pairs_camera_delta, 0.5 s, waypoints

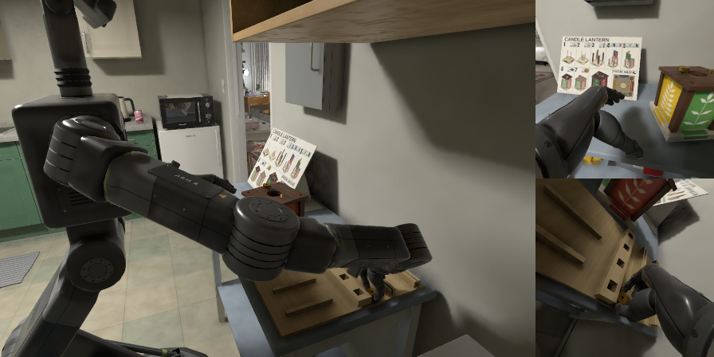R 255 274 728, 19 90 38, -27 -33 90, 12, tips 15 27 125, 15 65 126, 6 44 74, -10 40 66, -21 39 60. L -163 72 1054, 66 75 -2, -63 53 -57, 96, tips 15 12 123, 21 -106 124, 4 -106 125, -13 -107 122, -28 -104 102. Base. Camera 540, -2 -94 -35

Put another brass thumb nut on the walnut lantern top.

R: position x=+0 y=+1 z=+0 grip=-12 thumb thumb_x=+1 thumb_y=+12 thumb_z=-3 index index_x=+2 index_y=-14 index_z=-4 middle middle_x=+0 middle_y=+0 middle_z=-3 ring ring_x=+0 ring_y=+0 ring_z=-3 little little_x=+0 little_y=+0 little_z=-3 | L: position x=+0 y=+0 z=+0 rotation rx=-0.1 ry=+0.0 rz=+0.0 | base forward=+0 left=+0 turn_left=+0.0
